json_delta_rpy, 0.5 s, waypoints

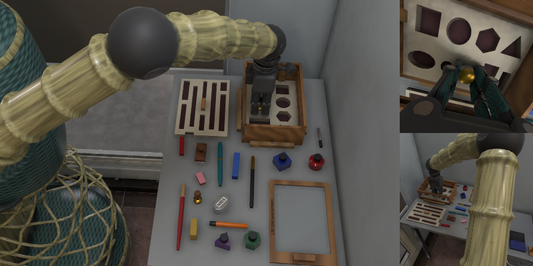R 737 95 45, 0 0 -100, -6 -100 0, 27. Camera 592 -820 1074, -2 62 -78, 100 1 -1

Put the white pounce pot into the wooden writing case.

{"arm": {"position": {"x": 0.2, "y": -0.1, "z": -0.2}, "grip": 0.37}}
